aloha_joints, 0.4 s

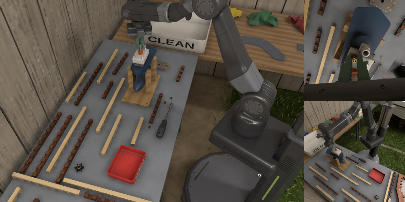R joints -9 44 61 0 76 48, 660 33 263, 0 0 -100, -63 -78 0, 9. Torso joints 439. Base. Camera -104 866 1115, 43 -52 -74, -77 -64 0
[-0.163, 0.762, 1.059, 0.000, 1.324, 0.845, 0.08, 0.439, 0.000, 0.000, 0.000]

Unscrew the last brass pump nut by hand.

[-0.162, 0.760, 1.060, 0.002, 1.321, -0.086, 0.00, 0.439, 0.000, 0.000, 0.000]
